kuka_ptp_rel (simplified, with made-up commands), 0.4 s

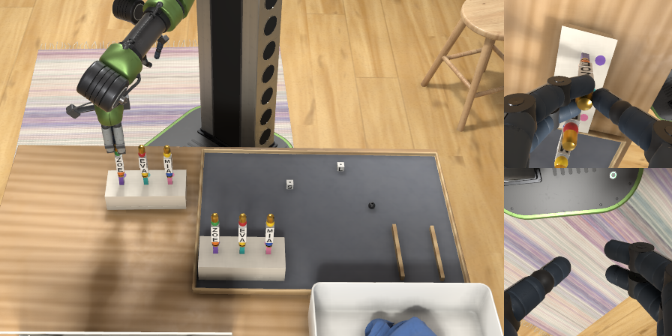R joints -21 -12 37 14 -63 10, 73 -199 641, 0 -1 -100, 100 0 0, 27, tips 0 -23 145, 12 22 147, -12 22 147. L joints 10 43 36 25 -110 41, 634 276 987, -1 0 -100, -65 -76 0, 2, tips 0 12 144, 12 -3 145, -12 -12 146. Torso joints 819. Base. Camera 1330 1181 2102, -54 -42 -73, -63 78 2

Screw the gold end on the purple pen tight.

R: PTP_REL {A1 -0.27, A2 -0.10, A3 0.16, A4 0.16, A5 -0.01, A6 0.16}
R: GRIP(27.2)
L: PTP_REL {A1 1.42, A2 -5.35, A3 9.89, A4 8.19, A5 5.08, A6 18.32}
L: GRIP(7.8)
L: SET_thumb({thumb_x 0.0, thumb_y 9.2, thumb_z 2.5})
L: SET_index({index_x 0.0, index_y -5.0, index_z 1.2})
L: SET_middle({middle_x 0.0, middle_y -11.2, middle_z 3.3})
